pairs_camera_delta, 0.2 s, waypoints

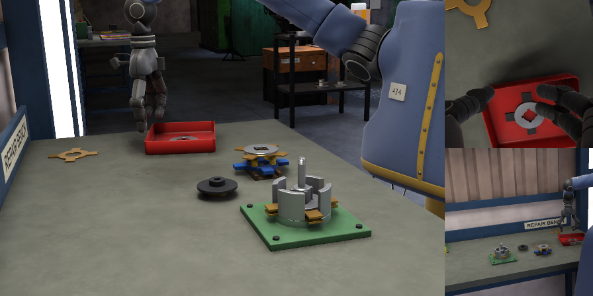R -184 -73 1310, 4 96 27, 20 -27 94, 63, tips 0 -50 176, 15 34 162, -15 36 164. Base. Camera 347, -4 -96 -27

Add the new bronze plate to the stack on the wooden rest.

position x=-56 y=+5 z=-11 rotation rx=+0.3 ry=+8.5 rz=+2.9 grip=-19 thumb thumb_x=+0 thumb_y=+12 thumb_z=-14 index index_x=+0 index_y=-8 index_z=-3 middle middle_x=+0 middle_y=-10 middle_z=-4 | base forward=+0 left=+0 turn_left=+0.0
